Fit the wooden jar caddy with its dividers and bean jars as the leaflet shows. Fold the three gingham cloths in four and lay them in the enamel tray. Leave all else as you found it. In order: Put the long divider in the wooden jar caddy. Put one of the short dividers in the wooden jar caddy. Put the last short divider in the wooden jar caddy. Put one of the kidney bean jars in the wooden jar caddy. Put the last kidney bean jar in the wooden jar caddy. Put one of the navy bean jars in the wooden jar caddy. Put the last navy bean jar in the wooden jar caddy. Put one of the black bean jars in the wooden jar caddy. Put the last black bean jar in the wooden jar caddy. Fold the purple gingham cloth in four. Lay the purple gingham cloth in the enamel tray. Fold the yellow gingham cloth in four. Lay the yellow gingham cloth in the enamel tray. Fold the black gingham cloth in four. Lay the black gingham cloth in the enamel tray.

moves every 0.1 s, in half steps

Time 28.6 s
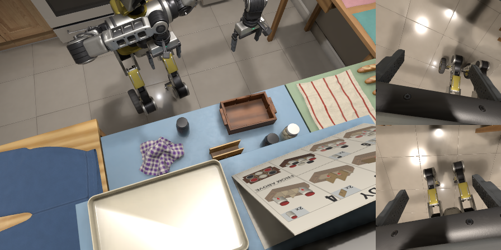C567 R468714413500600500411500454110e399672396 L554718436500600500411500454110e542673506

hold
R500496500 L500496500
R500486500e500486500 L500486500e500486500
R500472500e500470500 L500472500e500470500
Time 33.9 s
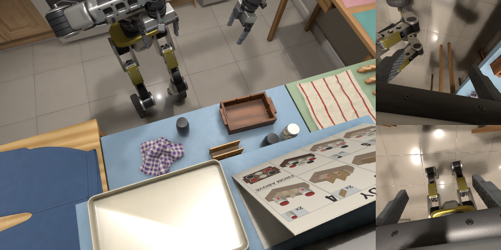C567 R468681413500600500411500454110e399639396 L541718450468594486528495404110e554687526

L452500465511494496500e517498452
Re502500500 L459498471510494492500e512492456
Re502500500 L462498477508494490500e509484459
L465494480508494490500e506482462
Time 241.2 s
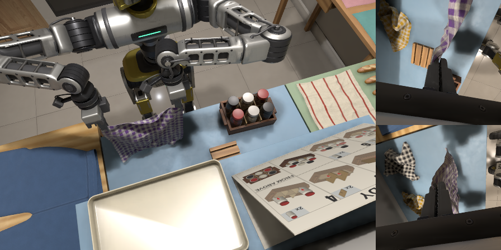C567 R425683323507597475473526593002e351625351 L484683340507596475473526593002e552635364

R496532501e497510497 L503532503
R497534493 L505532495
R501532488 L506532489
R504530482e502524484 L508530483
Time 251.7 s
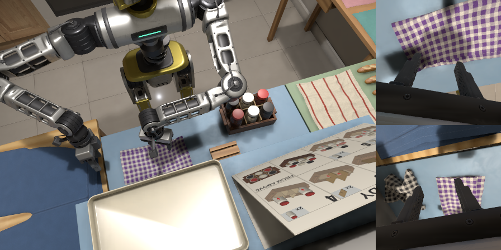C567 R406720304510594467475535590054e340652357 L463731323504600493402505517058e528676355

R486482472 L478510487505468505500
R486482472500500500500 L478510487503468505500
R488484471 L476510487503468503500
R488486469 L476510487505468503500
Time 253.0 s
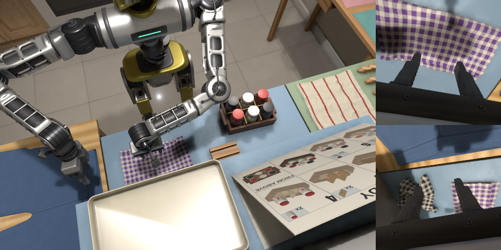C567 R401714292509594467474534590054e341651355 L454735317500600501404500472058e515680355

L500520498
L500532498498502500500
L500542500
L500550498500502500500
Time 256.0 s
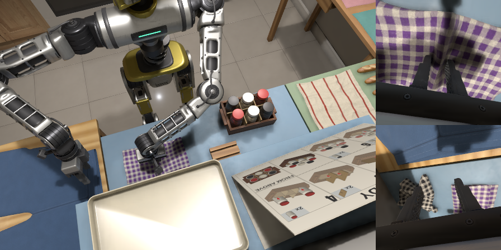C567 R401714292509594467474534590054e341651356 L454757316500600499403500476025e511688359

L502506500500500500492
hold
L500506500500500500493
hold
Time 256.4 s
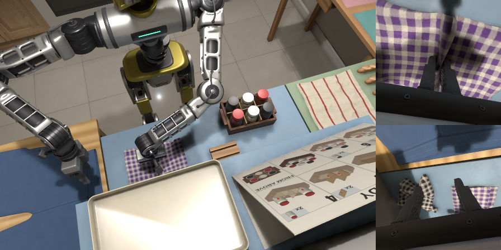C567 R401714292509594467474534590054e341651356 L454757316500600499403500476011e511688359

L500506500500500500496
hold
hold
hold
hold
hold
L502506500
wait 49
L500502500
hold
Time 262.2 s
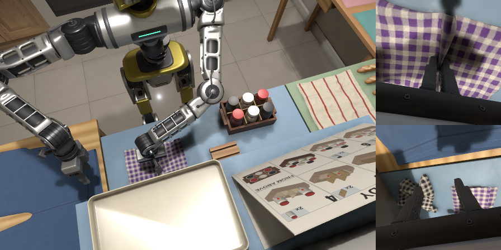C567 R401714292509594467474534590054e341651356 L454757316500600499403500476008e511688359

L502504500
L502502500
hold
L502498500
L502492500
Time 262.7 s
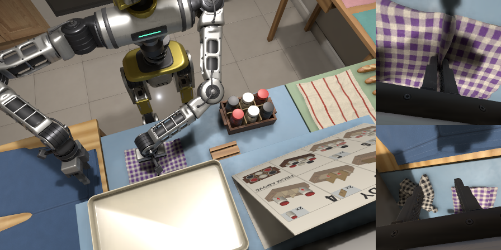C567 R401714292509594467474534590054e341651356 L454756317500600499403500476006e511688359

L502486498
L500478500500500500495
L500474500
L500474500
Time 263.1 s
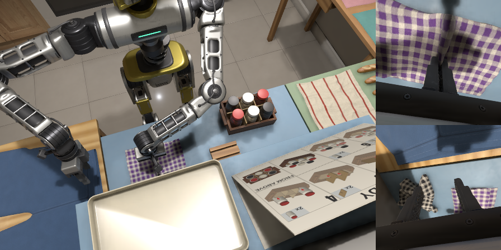C567 R401714292509594467474534590054e341651356 L454751317500600499403500476004e513686358

L500474500
L500478500
L500482500
L500490500
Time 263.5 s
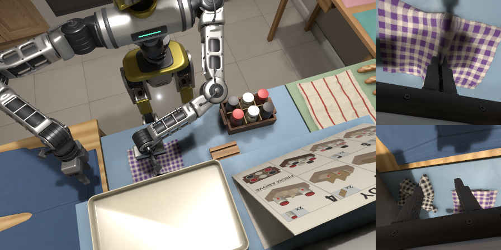C567 R401714292509594467474534590054e341651356 L454746317500600499403500476004e514685357

hold
hold
hold
L500496500
L500490500
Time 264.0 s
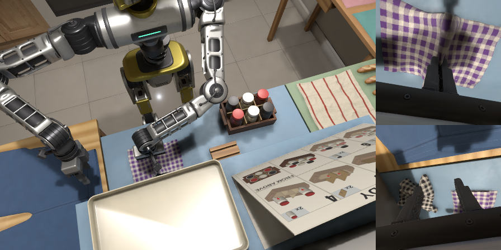C567 R401714292509594467474534590054e341651356 L454746317500600499403500476004e514684357

L500482500
L500476500
L500472500
L500470500
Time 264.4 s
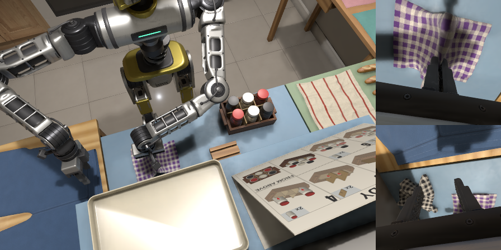C567 R401714292509594467474534590054e341651356 L454740317500600499403500476004e515683356

L500468500502500500500
L502468500
L500470500
L500474500
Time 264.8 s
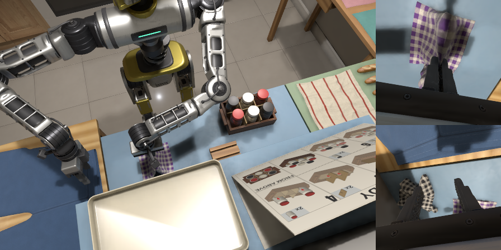C567 R401714292509594467474534590054e341651356 L454733317500600500403500476004e515680355

L500482500e503484495
L500488500
L500494500
hold
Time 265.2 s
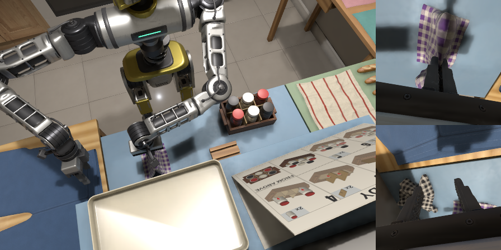C567 R401714292509594467474534590054e341651356 L454731317500600500403500476004e516678354

hold
hold
L502490500
L502478500
L502464500
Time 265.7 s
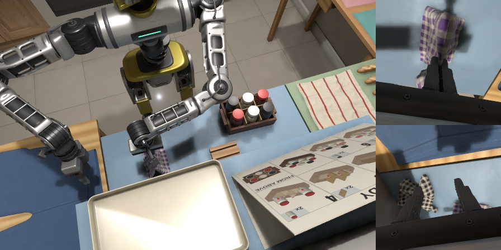C567 R401714292509594467474534590054e341651356 L454728317500600500403500476004e516677354

L502452500
L506444501
L506440501500500498500
L508440500500504498500
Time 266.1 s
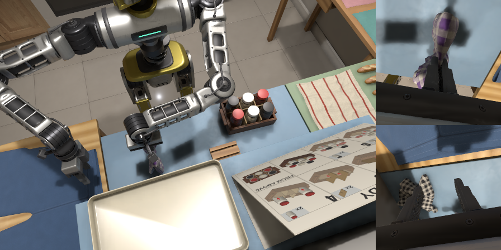C567 R401714292509594467474534590054e341651356 L455715317500600500403500476004e517671352

L510444500498508498500
L514450501497518497500e516458493
L516452500495528497500e522450495
L519452498495530495500e515454495
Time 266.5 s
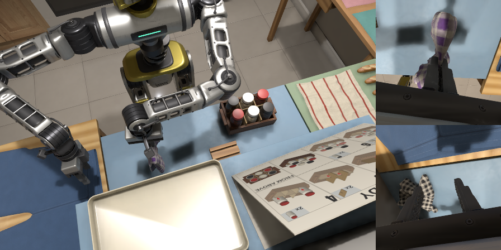C567 R401714292509594467474534590054e341651356 L459703317502600496400502492004e520663351

L519450498495530495500e519450498
L519448498495530495500e522446501
L521446498495532495500e518452502
L521446498495532495500e523446507
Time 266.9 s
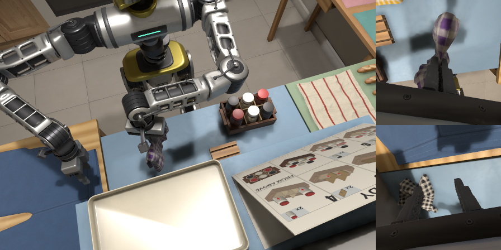C567 R401714292509594467474534590054e341651356 L463692316505600492401506516004e524652351

L521446498495530497500e519448506
L521446498495530497500e521460509
L521446498495530495500e515464507
L519448496495532495500e516454512
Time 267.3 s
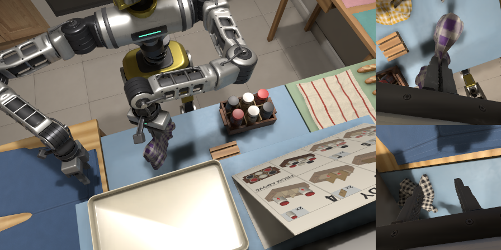C567 R401714292509594467474534590054e341651356 L468680316505599486408510538004e529642353

L518446494493530494500e513452513
L518448494492528490500e510462512
L518452492490528488500e504464511
L519454488489526485500e503456515
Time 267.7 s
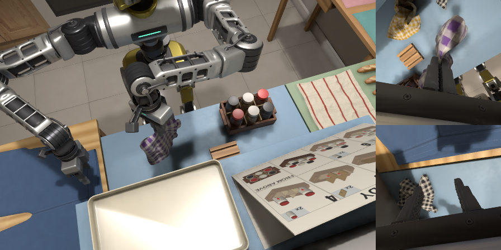C567 R401714292509594467474534590054e341651356 L472668314509597478420520557004e531632355

L519454488489526485500e502452517
L517452487489526485500e502458517
L518452485489526485500
L518452485489526485500
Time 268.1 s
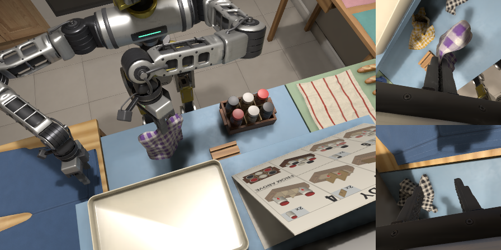C567 R401714292509594467474534590054e341651356 L476658311514594468436534569004e532623359

L517452487489526485500
L517452487487526485500
L515452487487526485500
L515454487489526485500
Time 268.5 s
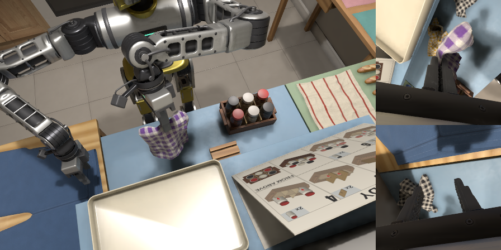C567 R401714292509594467474534590054e341651356 L480647308517588456455547576004e533618362

L516452485489524485500
L515456487488522487500
L513460488490522490500
L510470492494516490500
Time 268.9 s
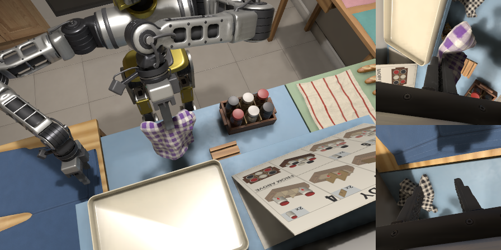C567 R401714292509594467474534590054e341651356 L483638305516583447473556579004e535615365

L508480493495510493500
L503490497497506497500
hold
hold
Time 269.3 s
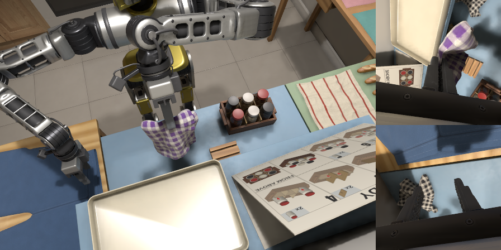C567 R401714292509594467474534590054e341651356 L483636305516582445477558578004e536614365

hold
hold
hold
hold
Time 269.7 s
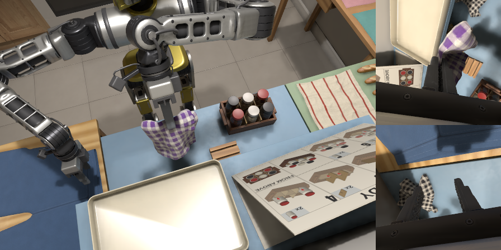C567 R401714292509594467474534590054e341651356 L483636305516582445477558578004e536614365

hold
hold
hold
hold
hold
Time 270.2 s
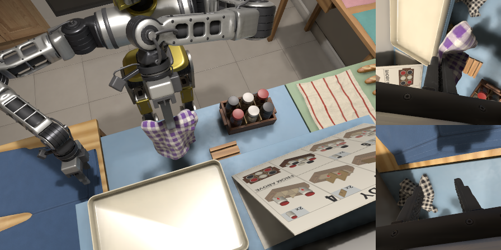C567 R401714292509594467474534590054e341651356 L483636305516582445477558579004e536614365

hold
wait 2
L499492496498500500500
L501484488497500497500
L500474480493500496500e489484506
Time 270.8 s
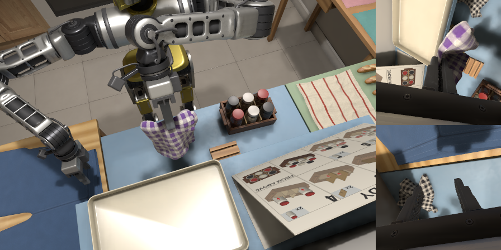C567 R401714292509594467474534590054e341651356 L483634304517581444478559578004e535614365

L502466472488502497500
L503458466486502497500
L504458462486500497500
L506462456485500495500
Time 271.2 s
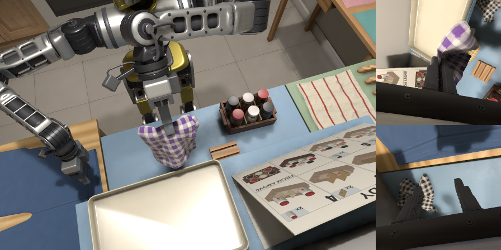C567 R401714292509594467474534590054e341651356 L484626296518575437479566572004e531611366

L509470451485500495500
L512480447486500497500
L514490446486500497500
L514496446487500495500
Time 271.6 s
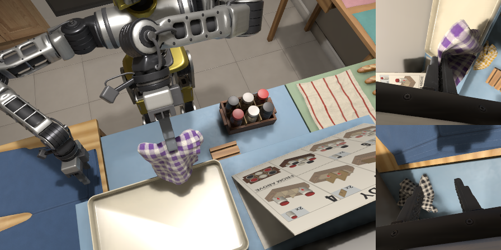C567 R401714292509594467474534590054e341651356 L486621285520568429481574565004e528611365

L514500446489500495500
L516502446488500497500
L516502444488502497500
L516502446488502497500e488508491
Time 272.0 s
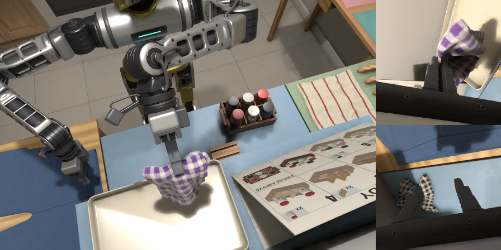C567 R401714292509594467474534590054e341651356 L490621273522561424484579559004e525614362

L516504446488500497500
L516506448488500497500
L516512448490500498500
L516514448491500496500
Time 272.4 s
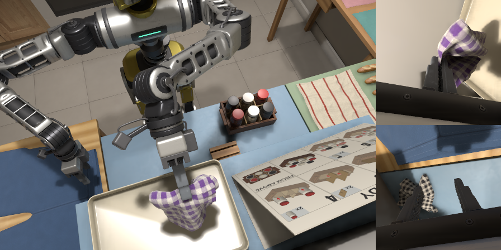C567 R401714292509594467474534590054e341651356 L493623261523554419485584552004e522618359

L513516450491500496500
L513520452490500498500
L515520452490500498500
L514520454490500498500
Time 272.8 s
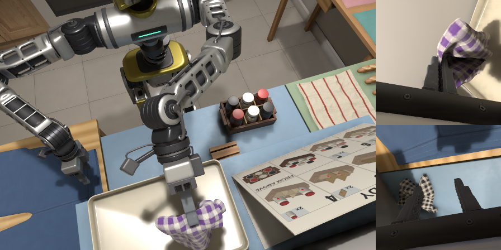C567 R401714292509594467474534590054e341651356 L497627250524548416487588547004e516623356

L511518461492500498500
L506514471494500499500
L505508479496500499500
hold
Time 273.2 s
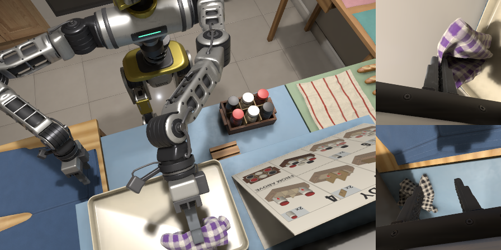C567 R401714292509594467474534590054e341651356 L498630242524544414488590543004e510627354

L500500498
hold
hold
hold
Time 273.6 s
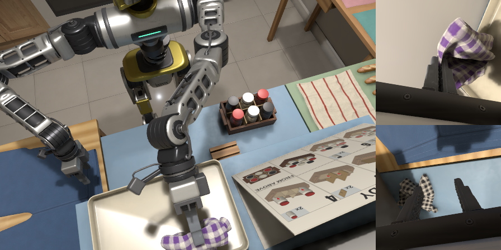C567 R401714292509594467474534590054e341651356 L498630242524544414488590543004e509627354

hold
hold
hold
hold
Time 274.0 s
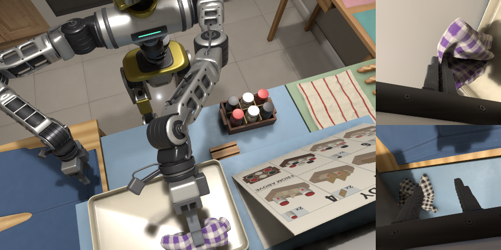C567 R401714292509594467474534590054e341651356 L498630242524544414488590543004e509627354

hold
hold
hold
L500506500
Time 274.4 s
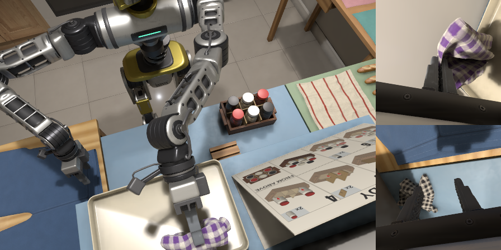C567 R401714292509594467474534590054e341651356 L498630242524544414488590542004e509627354

L500512502
L501518504502500500500
L501524506504500501500
L498528510508498502500
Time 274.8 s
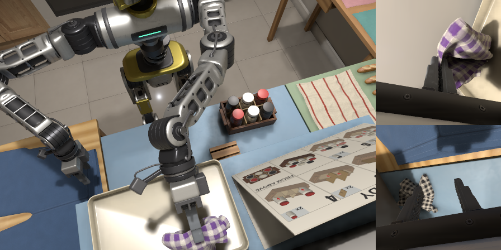C567 R401714292509594467474534590054e341651356 L498635243524546415487589544004e513628354

L497526514510498502500
L494522519513500505500
L493520521515500505500
L492518525516500503500
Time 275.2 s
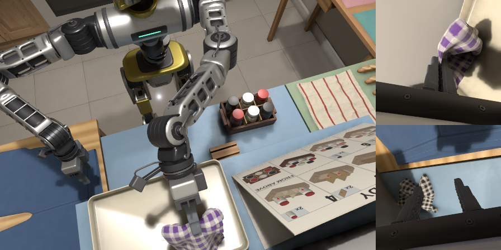C567 R401714292509594467474534590054e341651356 L497640248523556420484583553004e515629354

L492518527518500504500e507490506
L492516527517500506500
L494516527517500506500
L492518527517500506500
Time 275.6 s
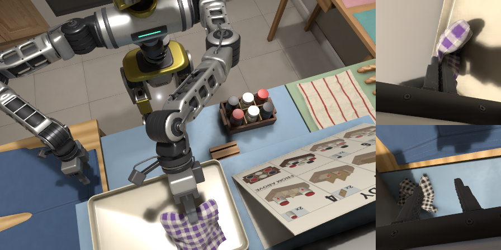C567 R401714292509594467474534590054e341651356 L496644254521566428481575564004e517627354

L492518527518500504500
L492516525518500504500
L493514523515500505500
L494510517509500504500
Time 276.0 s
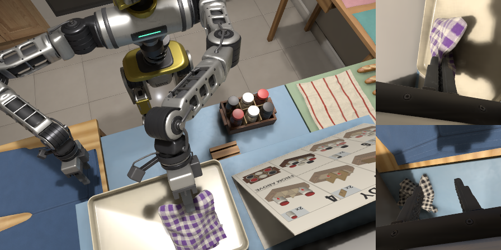C567 R401714292509594467474534590054e341651356 L494647259519575436479566572004e517627354

L497506512508500502500
L499504506
hold
hold
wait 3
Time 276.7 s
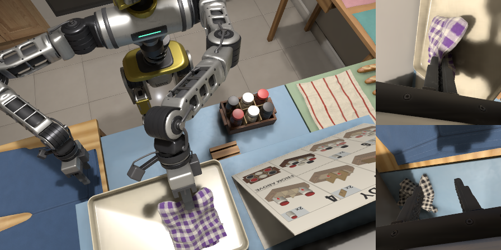C567 R401714292509594467474534590054e341651356 L494648260518576438479564573004e517627354

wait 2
L499504504502500500500
L498508508504500501500
L497512512505500503500
L497518516507500504500
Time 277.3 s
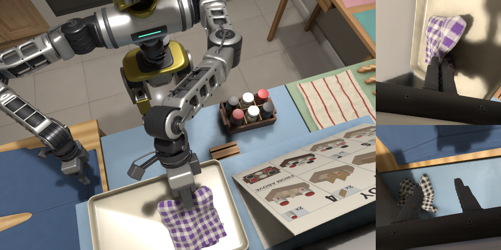C567 R401714292509594467474534590054e341651356 L493649262517578440478562575004e518628354

L496522518510500502500
L494522519512502503500
L494522519511502505500
L494524519509500504500
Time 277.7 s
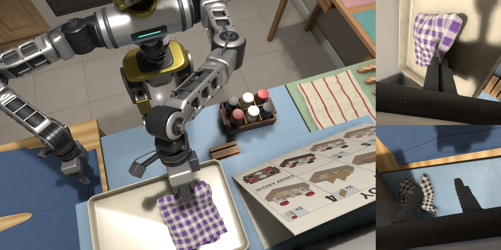C567 R401714292509594467474534590054e341651356 L492654266515583446478556580004e520629354

L496526518512500503500
L496526518512500503500
L495526515510500502500
L497526514510500502500
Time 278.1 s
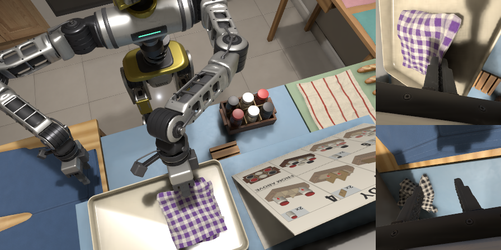C567 R401714292509594467474534590054e341651356 L491660269514587453476549584004e522631354

L495524513509500504500
L495522511509500504500
L498518508508500502500
L499512506
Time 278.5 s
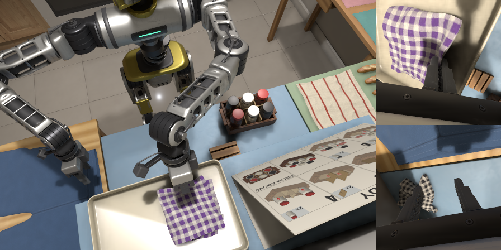C567 R401714292509594467474534590054e341651356 L490665272512590459475543587004e522633353

L499506504502500500500
hold
hold
hold
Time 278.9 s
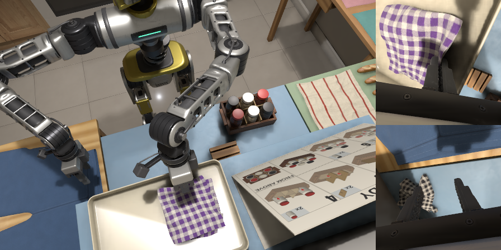C567 R401714292509594467474534590054e341651356 L490666272511591459475542587004e523634353

L500498500500500500510
L498496500500500500521e497490503
L498494502
L498494502
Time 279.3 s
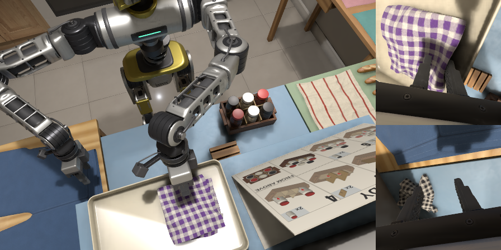C567 R401714292509594467474534590054e341651356 L490665273511591459475542587025e522632353

hold
hold
hold
R505502503500496502500 L500488502
R515504505499490504500 L499474504498500500503
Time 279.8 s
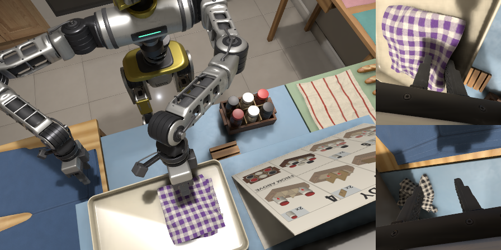C567 R401714293509594467473534590054e341651355 L490663273511591459475542587025e522632353

R525506510497486503500 L500458508496500499500
R530508513497482505500 L498448516495500497506
R537508516496478507500 L497446534495506493500
R539510517496476509500 L495456552496514491505
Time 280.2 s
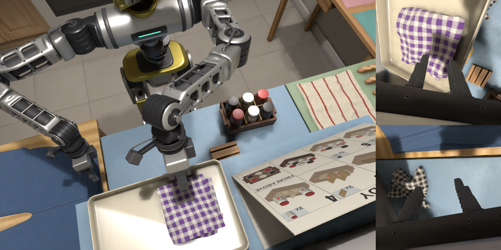C567 R408716295510594466460535585054e343651352 L489653277513589456478546586034e524627356

R541510517496474509500 L494470564496516491500
R542510515496474509500 L497482569498518489503
R544510516496474507500 L501502568501520488500e551490521
R544510514496476507500 L508520565503522488503e553500520
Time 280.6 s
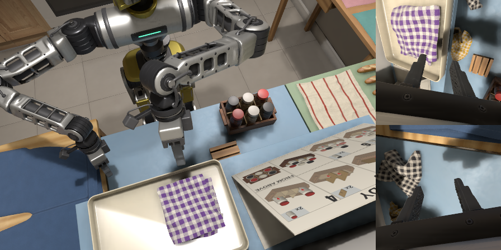C567 R418718299510593465441534574054e347651346 L489649292514587452494549587042e535623360

R543512510496476509500 L515534563507524487500e553510518
R543512508496474509500 L520544560507524487500e549516517
R536510506494474507500 L520550556506522489500e549518519
R530508503495474505500 L521550554506522489504
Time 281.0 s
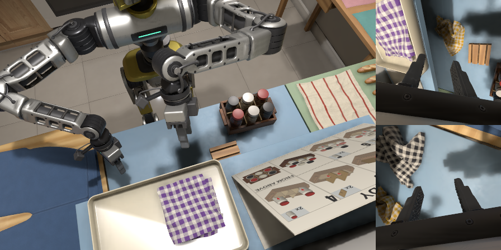C567 R427721300511593464426532559054e354651340 L493658305513587453515546588045e547626364

R531508501495474505500 L521548554506522489500
R531510501494476507500 L521552552506522489500
R531510499494476507500e525492479 L523556542507522487500
R529508496496474507500e525494481 L527560535507524487500
